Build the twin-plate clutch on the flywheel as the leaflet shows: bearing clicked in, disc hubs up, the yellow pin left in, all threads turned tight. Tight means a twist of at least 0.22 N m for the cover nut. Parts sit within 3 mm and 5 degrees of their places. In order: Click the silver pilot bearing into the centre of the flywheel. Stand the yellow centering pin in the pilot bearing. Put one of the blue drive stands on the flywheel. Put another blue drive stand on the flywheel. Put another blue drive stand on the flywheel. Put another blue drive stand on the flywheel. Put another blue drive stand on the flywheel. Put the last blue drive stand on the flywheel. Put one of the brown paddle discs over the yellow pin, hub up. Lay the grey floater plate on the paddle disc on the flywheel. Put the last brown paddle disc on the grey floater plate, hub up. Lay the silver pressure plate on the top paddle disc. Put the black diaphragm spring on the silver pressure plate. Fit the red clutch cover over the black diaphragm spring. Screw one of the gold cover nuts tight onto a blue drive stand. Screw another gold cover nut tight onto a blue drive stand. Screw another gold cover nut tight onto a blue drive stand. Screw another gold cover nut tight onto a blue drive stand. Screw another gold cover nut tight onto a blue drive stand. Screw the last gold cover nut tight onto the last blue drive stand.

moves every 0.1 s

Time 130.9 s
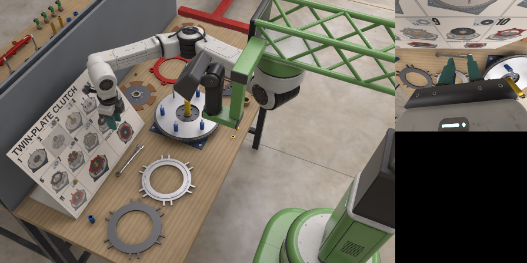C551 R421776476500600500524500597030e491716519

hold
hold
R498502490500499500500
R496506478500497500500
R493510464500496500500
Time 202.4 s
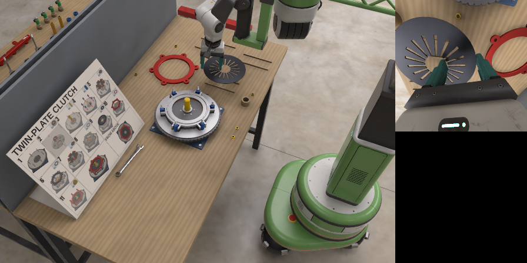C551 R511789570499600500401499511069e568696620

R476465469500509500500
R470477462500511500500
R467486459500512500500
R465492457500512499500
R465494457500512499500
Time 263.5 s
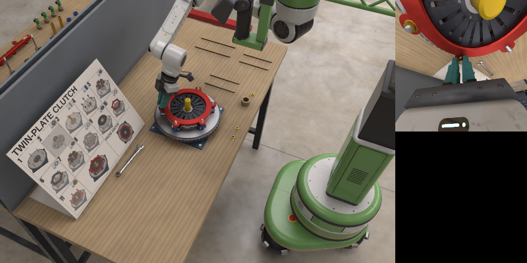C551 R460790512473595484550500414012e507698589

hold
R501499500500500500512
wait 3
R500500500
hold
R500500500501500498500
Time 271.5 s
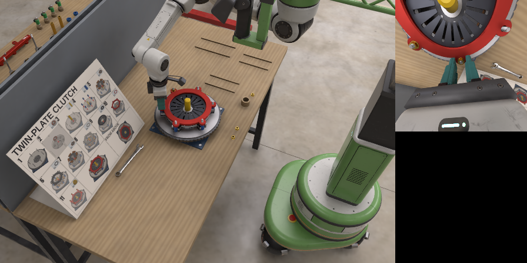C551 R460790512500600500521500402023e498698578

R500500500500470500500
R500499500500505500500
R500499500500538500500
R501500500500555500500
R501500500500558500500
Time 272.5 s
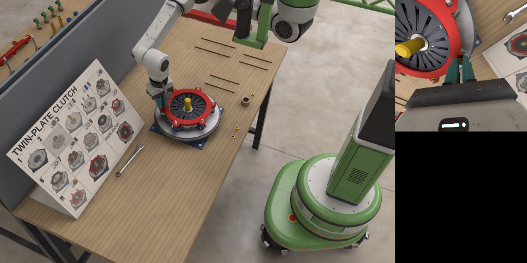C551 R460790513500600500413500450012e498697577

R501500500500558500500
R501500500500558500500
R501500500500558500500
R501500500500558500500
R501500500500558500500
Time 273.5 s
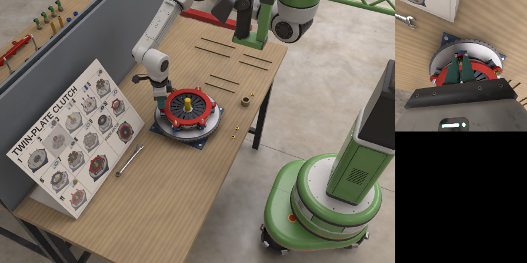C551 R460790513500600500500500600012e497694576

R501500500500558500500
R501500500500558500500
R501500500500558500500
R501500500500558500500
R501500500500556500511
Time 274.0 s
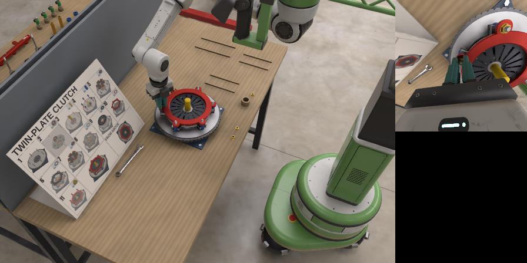C551 R460790513500600500587500550012e497691575

R501500500500546500500
R501500500500534499500
R500499500500518499500
R499499500500506500500
hold
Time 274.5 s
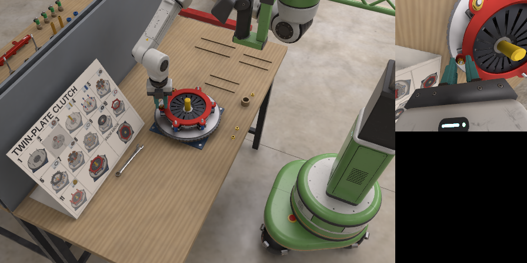C551 R460790513500600500600500500023e497690574

hold
R501500500500500500500
hold
hold
hold
R500499500500477500500
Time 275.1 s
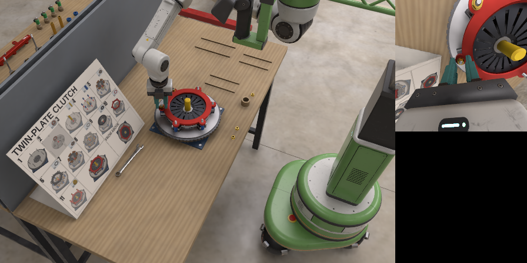C551 R461790512500600500600500503023e497690574

R500499500500453500500
R500499500500443500500
R500499500500443500500
R500500500500442500500
R500500500500442500500
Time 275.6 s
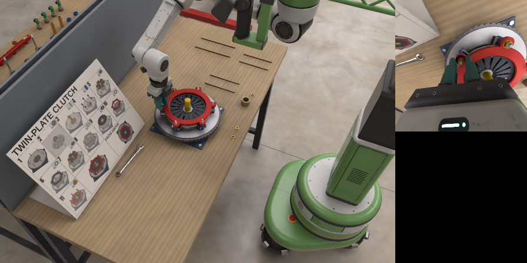C551 R460790513501600500549499587023e497693575

R500500500500442500500
R500499500500442500500
R500500500500442500500
R500500500500442500500
R500500500500442500500
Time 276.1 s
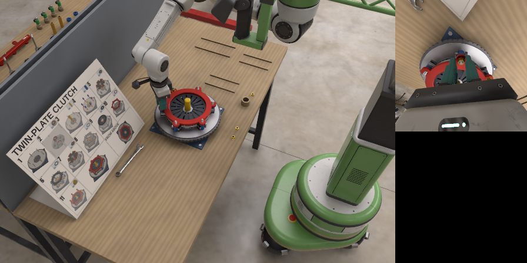C551 R460790513500600501449500586023e497695576

R500499500499442500500
R500499500499443500500
R501500500500443500500
R501500499500442500500
R500500500500442500500
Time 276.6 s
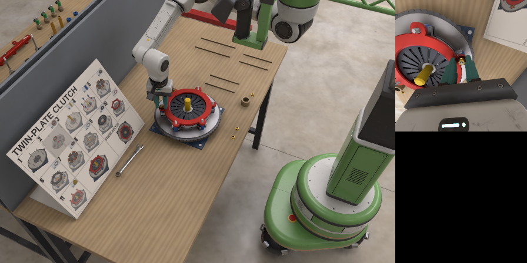C551 R460790512500600500400500499023e498697577

R500499501500442500500
R500499500500442500500
R500500499500442500500
R500500500500442500500
R500500500500442500500
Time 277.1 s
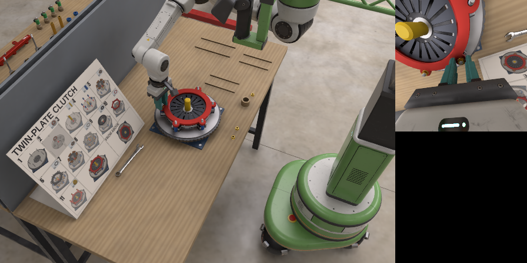C551 R460790513500600500451500413023e498698578

R500500500500442500500
R500500500500442500500
R501499500500444500477
R501499500500454500500
R500500500500470500500
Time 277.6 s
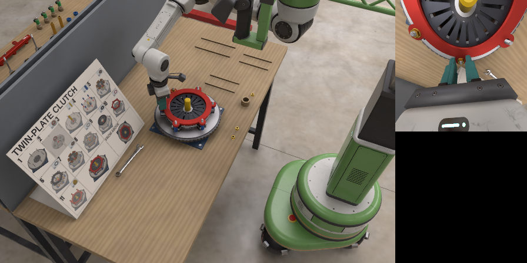C551 R460790512500600500540500409023e498699578

R500500500500505500500
R500500500500538500500
R501499500500555500500
R500499500500558500500
R500499500500558500500e499495498
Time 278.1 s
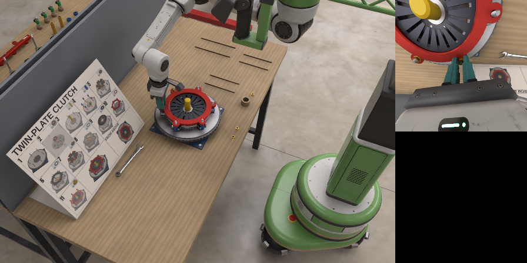C551 R460790512500600500469500405013e498698578

R500500500500558500500
R501500500500558500500
R501500500500558500500
R501500500500557500500
R501500500500557500500
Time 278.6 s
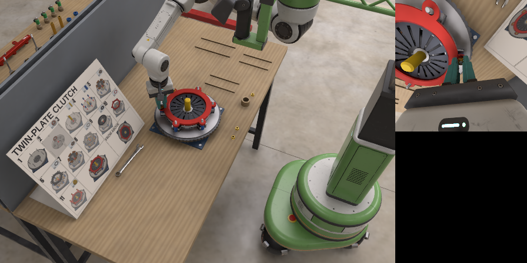C551 R460790513500600500402500479013e498697577

R501500500500558500500
R501500500500558500500
R501500500500558500500
R501500500500558500500
R501500500500558500500
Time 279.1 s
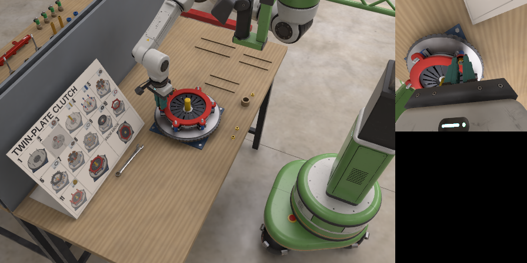C551 R460790513500600500433500574013e498695577

R501500500500558500500
R501500500500558500500
R501500500500558500500
R501500500500558500500
R501500500500558500500
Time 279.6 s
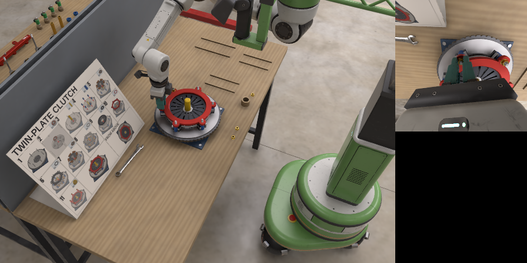C551 R460791513500600500531500595013e497694576

R501500500500558500500
R501500500500558500500
R501500500500558500500
R501500500500556500510
R501500500499546500500
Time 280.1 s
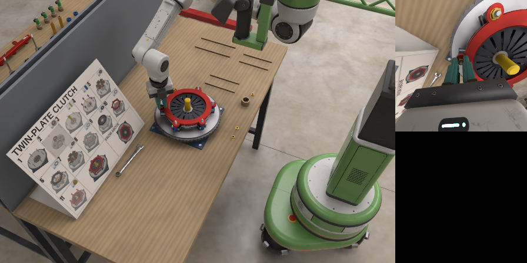C551 R460791513500600500597500523013e497692575

R501500500499530500500
R500499500500495500500
R499499499500462500500
R500499499500445500500
R500500500500442500500
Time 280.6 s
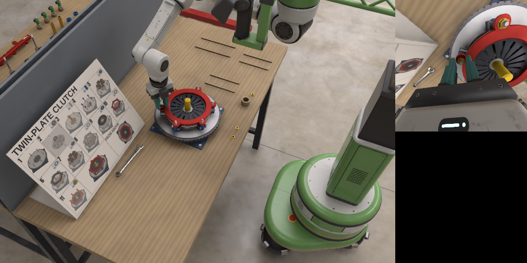C551 R460790512500600500580500559023e497693575

R500500500500442500500
R500500500500442500500
R500499500500442500500
R500499500500442500500
R500500501500443500500
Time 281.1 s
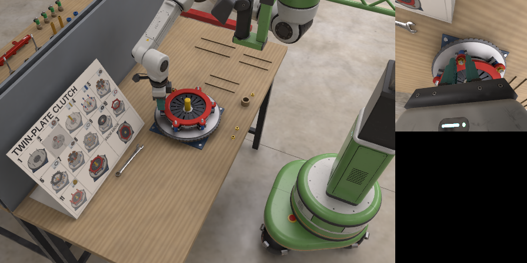C551 R460790512501600500489500599023e497695576

R500500501500443501500
R500500500500442501500
R501500499500442500500
R501500499500442499500
R500499500500442500500
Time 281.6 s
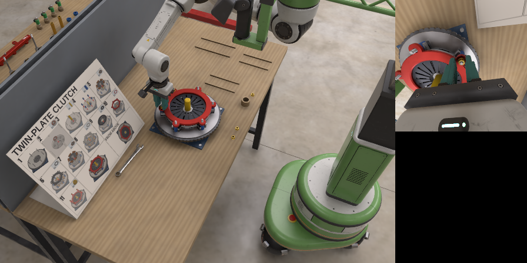C551 R460791512500600500408500540023e498697577

R500499501500442500500
R500500500500442500500e500500500
R500500500500442500500
R500500500500442500500
R501500500500442500500
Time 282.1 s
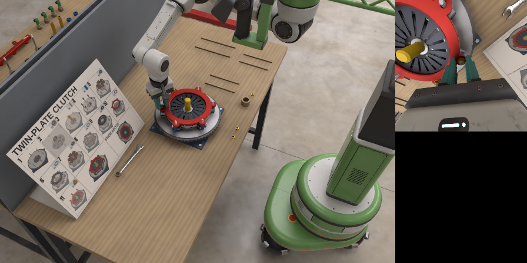C551 R460791513500600500420500441023e498697577

R500499500500442500500
R500499500500442500500
R500500500500443500500
R500500499500443500500
R500500500500444500477
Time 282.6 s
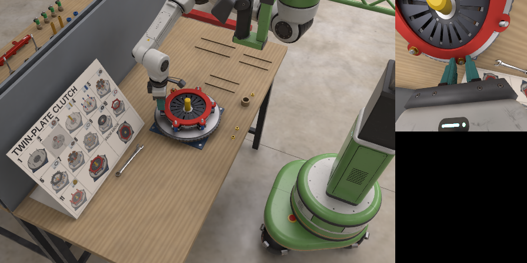C551 R460791512500600500511500401023e498698578

R500499500500453500500
R501499500500466500500
R501500500500482500500
hold
R500500500500499500500
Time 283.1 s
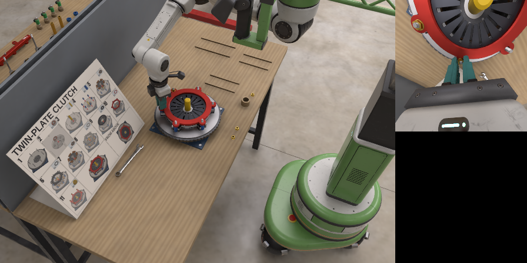C551 R460790513500600500550500414014e498699578

hold
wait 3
R500500500500523500500
R500500500500547500500
R500500500500557500500
R500500500500558500500
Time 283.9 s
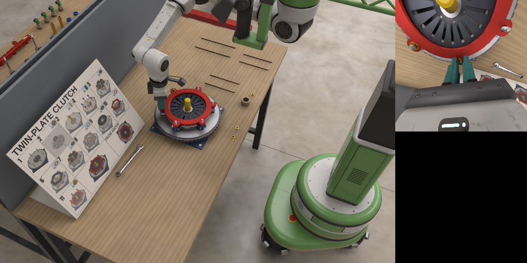C551 R460791512500600500500500400014e498698578

R500500500500558500500
R500500500500558500500
R500500500500558500500
R500500500500558500500
R500500500500558500500
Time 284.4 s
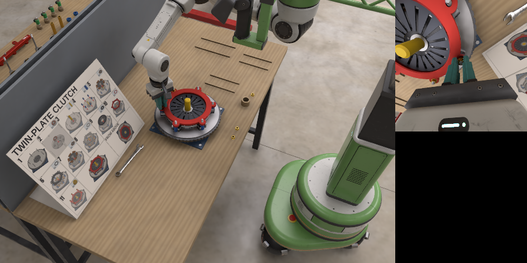C551 R460791512500600500413500451014e498698578

R500500500500558500500
R501500500500557500500e499495498
R501500500500557500500
R501500500500558500500
R501500500500558500500
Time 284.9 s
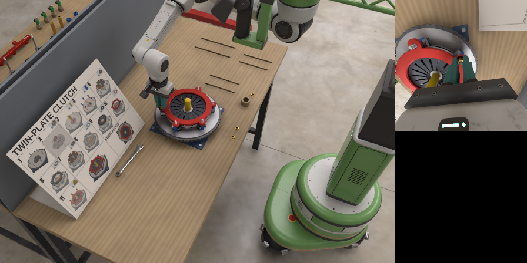C551 R460791512500600500414500550014e498696577

R501500500500558500500
R501500500500558500500
R501500500500558500500
R501500500500558500500
R501500500500558500500
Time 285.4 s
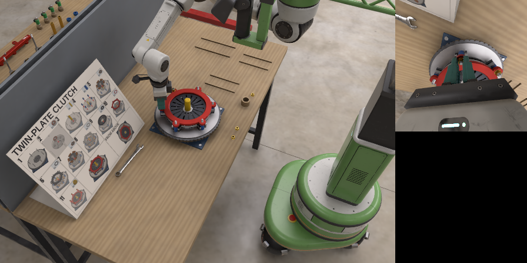C551 R460791513500600500500500600014e497695576

R501500500500558499500
R501500500500558499500
R501500500500558500500
R501500500500558500500
R501500500500556500510
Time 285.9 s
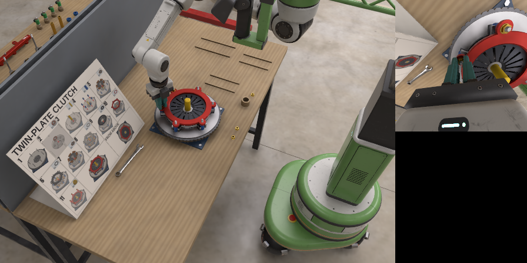C551 R460791513500600500587500549014e497693575

R501500500500546500500
R501500499500530500500
R501500499500495500500
R501500500500462500500
R500500500500445500500
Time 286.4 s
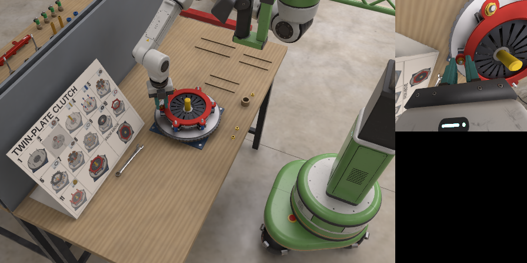C551 R461791512500600500595500531024e497692575

R500500500500442500500
R500499500500442500500
R500499500500442500500
R500499500500442500500
R500500500500442500500
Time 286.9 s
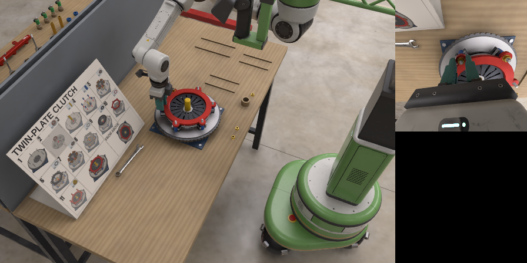C551 R461791512500600500520500598024e497695576

R500500500500442500500
R500500500500442500500
R500499500500442500500
R500499500500443500500
R500500500500443500500
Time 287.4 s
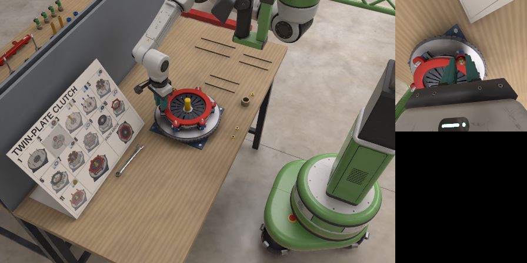C551 R460791512500600500425500566024e498696577

R500500500500442500500
R500500500500442500500
R500500500500442500500
R500500500500442500500
R500499500500442500500
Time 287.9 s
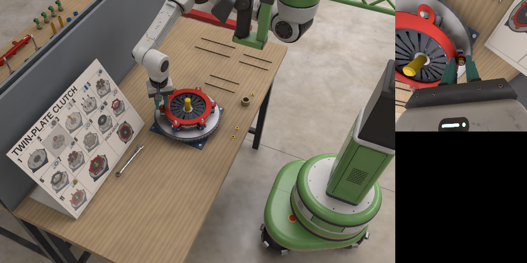C551 R460791513500600500405500468024e498698577

R501499500500442500500
R501500500500442500500
R500500500500442500500
R500500499500442500500
R500499500500442500500
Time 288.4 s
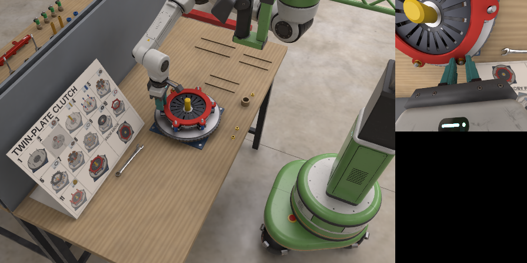C551 R460791512500600500480500402024e498698578

R500499500500444500476
R500500500500454500500
R500500500500467500500
R500500500500482500500
hold
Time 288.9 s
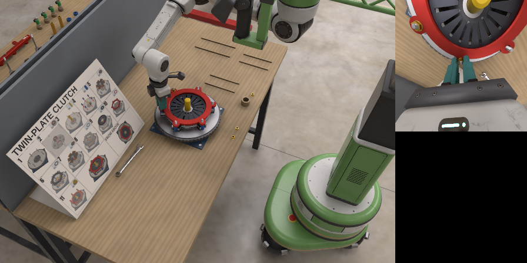C551 R460791512500600500549500413014e498699578

hold
hold
hold
hold
R501499500500523500500
R501499500500546500500
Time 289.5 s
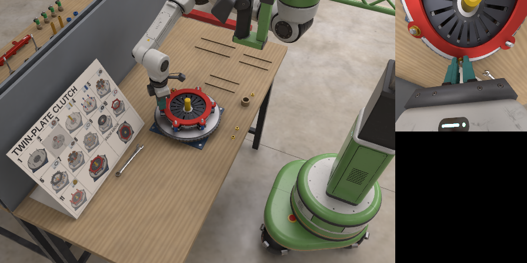C551 R460791512500600500530500405013e498699578

R501499500500557500500
R501499500500558500500
R501499500500558500500
R501499500500557500500
R501499500499558500500e499496498
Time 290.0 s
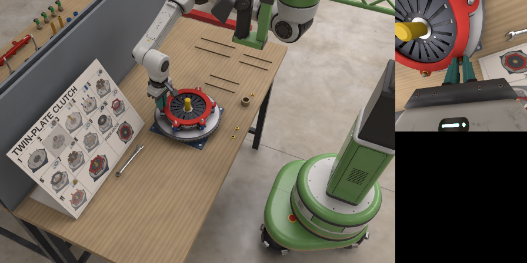C551 R460791513499600500433500426013e498698578

R501499500499558500500
R501499500499558500500
R501499500500558500500
R501499500500558500500
R501499500500558500500
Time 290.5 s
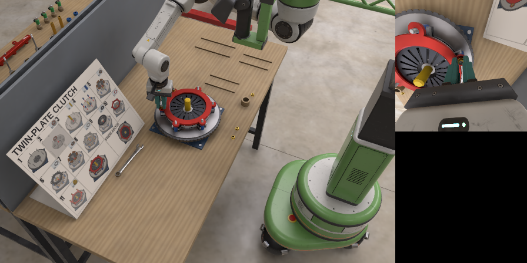C551 R460791513500600500402500521013e498697577

R501499500500558500500
R501499500500558500500
R501499500500558500500
R501499500500557500500
R500499500500557500500
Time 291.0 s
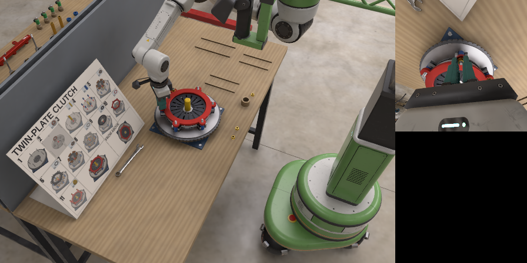C551 R460791513500600500469500595013e497696576

R500499500500557500500
R500499500500553500500
R500499500500549500500
R500499500500547500500
R500499500500546500500
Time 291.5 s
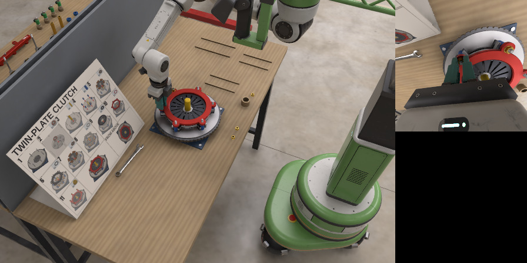C551 R460791513500600500557500582013e497694576

R500499500500545500500
R500499500500545500500
R500499500500545500500
R501499500500546500500
R501499500500546500500e499492497
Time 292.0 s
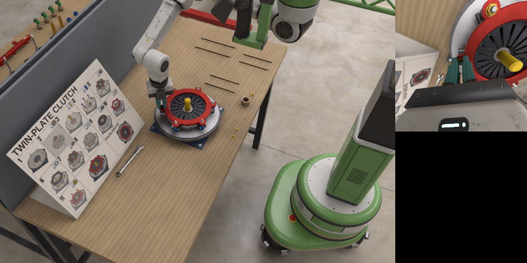C551 R460791513500600500599500514012e497693575

R501499500500544500500
R501499500500534500500
R501499500500523500500
R500500500500500500500
hold
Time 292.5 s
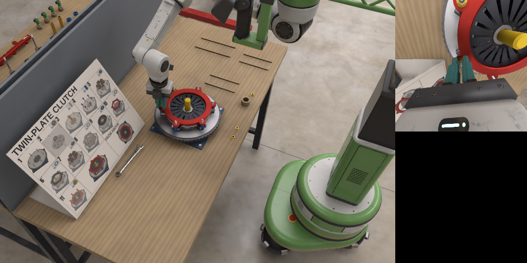C551 R460791513500600500598500479012e496691574

hold
hold
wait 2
R500499500500503500500
R500499500500506500500
R500499500500508500500
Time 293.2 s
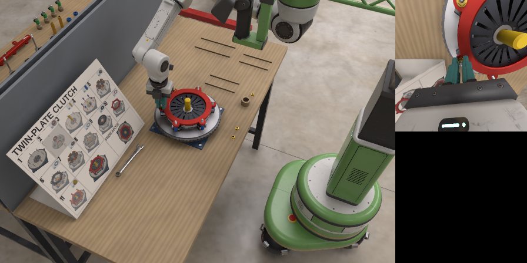C551 R460791512500600500597500475012e496691574

R500499500500508500500
R500499500500506500500
hold
hold
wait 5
R500499501500503500500
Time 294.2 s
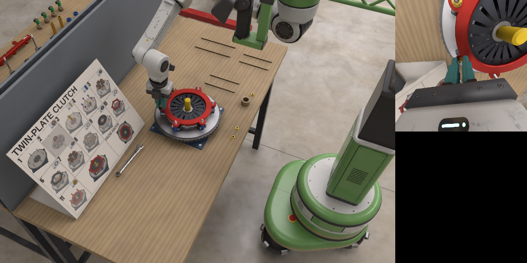C551 R460791512500600500595500470012e496691574

R500499501500505500500
R500499501500505500500
R500499500500505500500
hold
hold
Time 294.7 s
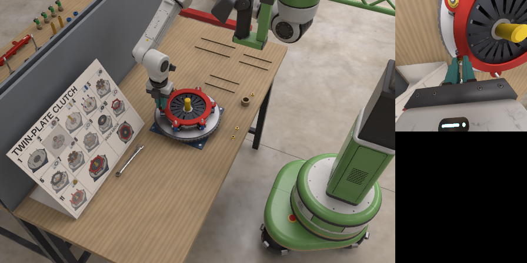C551 R460791513500600500594500465012e496690574

R500499500500502500516
hold
hold
hold
hold
R501499500
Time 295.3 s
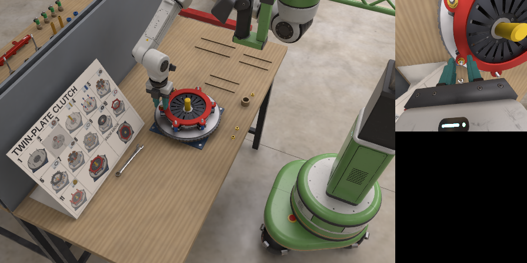C551 R460791513500600500593500463028e496690574

hold
hold
R500500500
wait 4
R501487500
R502475502500497500500
R509472508500486500500
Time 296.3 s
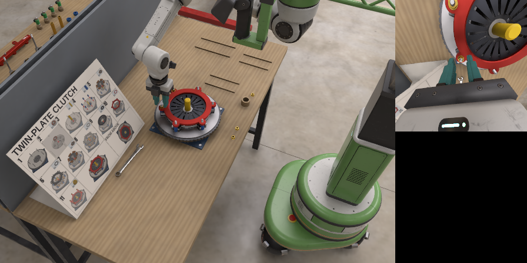C551 R461786513500600500593500464028e498687575

R517478513500475500500
R522488518500468500500
R524496520500464500500
R526500521500462500500
R526500521500461500500
